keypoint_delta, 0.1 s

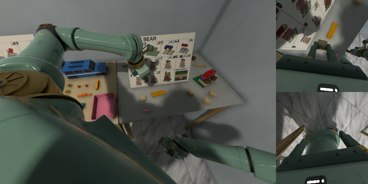R 190 677 45, 0 100 0, 77 0 -64, 110. L 37 366 352, 31 93 17, 47 0 -88, 30. Base. Head 40 54. Camera 1264, 0 81 58, 100 0 0

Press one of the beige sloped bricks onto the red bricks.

R500500500 L507501497498499508507499490 B500500500 E500500
